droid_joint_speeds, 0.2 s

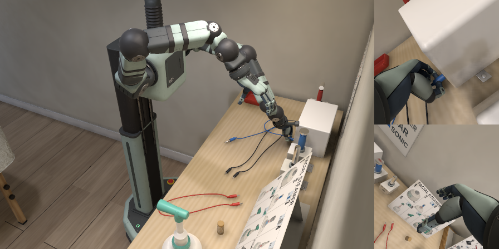R joints 152 31 50 100 61 -17 -24, 528 -188 452, 0 0 -100, 100 0 0, 81, tips 13 -10 103, 18 89 104, 3 90 105, -11 90 102. L joints 92 -5 22 59 51 -8 81, 599 201 32, 32 -17 -93, -1 -98 17, 2, tips 13 -29 90, 15 -48 92, 5 -38 53, -8 -36 47. Torso joints 811. Base. Camera 774 -1065 1073, -39 69 -61, 88 46 -4

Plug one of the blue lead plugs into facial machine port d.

[0.01, 0.00, 0.00, 0.01, 0.00, 0.00, 0.01, 0.00, 0.000, 0.000, 0.000, 0.000, 0.000, 0.000, 0.000, 0.000, 0.000, 0.000, 0.000, 0.000, -0.04, -0.02, -0.03, -0.12, -0.01, -0.06, -0.04, 1.00, 0.000, 0.000, 0.000, 0.000, 0.000, 0.000, 0.000, 0.000, 0.000, 0.000, 0.000, 0.000, 0.000, 0.000, 0.000, 0.00]
